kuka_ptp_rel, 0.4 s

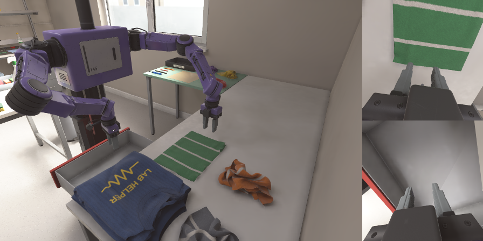R joints 81 32 49 131 -109 -74 54, 241 -103 797, 0 1 -100, 98 -21 0, 41. L joints 90 30 63 67 -58 -76 -36, 604 220 875, 1 0 -100, -100 4 -1, 41. Torso joints 818. Base. Camera 1010 -548 1416, -52 69 -50, 79 61 0

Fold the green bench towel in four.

R: PTP_REL {A1 4.61, A2 -3.73, A3 7.54, A4 -5.50, A5 12.77, A6 -2.41, A7 7.08}
L: PTP_REL {A1 0.58, A2 0.07, A3 0.66, A4 2.19, A5 -3.00, A6 1.04, A7 -6.65}
